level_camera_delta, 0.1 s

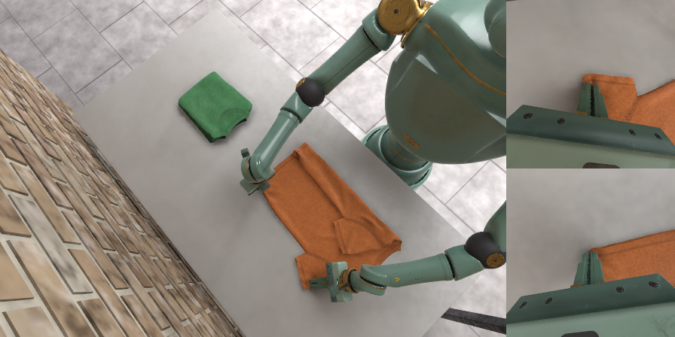R -53 1164 298, -1 100 0, 77 1 64, 3. L 122 1161 -26, -70 72 -6, -9 0 100, 3. Base. Camera 1979, -6 95 30, 100 6 0

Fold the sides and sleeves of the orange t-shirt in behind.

R500500500500500500503 L500500500500502500502 B500500500
